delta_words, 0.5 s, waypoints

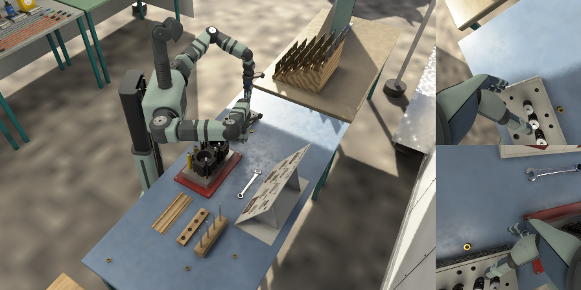R 131 1335 1314, 8 67 74, -7 75 -66, 81, tips 13 -10 103, 18 86 105, 3 89 105, -10 89 102. L 161 1314 1568, -10 67 -74, -8 -75 -66, 81, tips 13 11 103, 18 -89 104, 3 -90 105, -10 -90 102. Base. Camera 1428, -1 74 68, 100 1 0

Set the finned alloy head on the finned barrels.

R left 1 up 1 away 3 tipaway 0t500500500i500504498m500500500r500500500 L left 1 away 3 tipaway 0 close 1t500500500i500500500m500501500r500500500 B469603367
